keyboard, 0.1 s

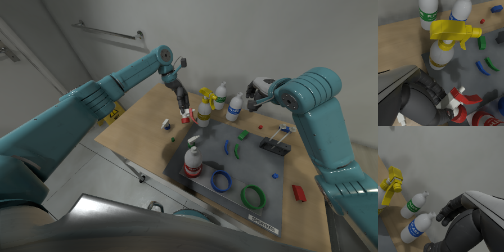R 229 310 359, 5 96 27, 6 -27 96, 45, tips 16 16 124, 21 76 125, 5 76 125. L -21 389 391, 16 58 -80, -36 -72 -59, 13, tips 15 -31 124, 20 -60 125, 4 -59 125. Base. Camera 1397, 0 78 62, 100 0 0

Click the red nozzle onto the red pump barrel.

R> d16 f1 w7 k1 e3 x1 index 0 1 0 middle -1 2 0 L> x13
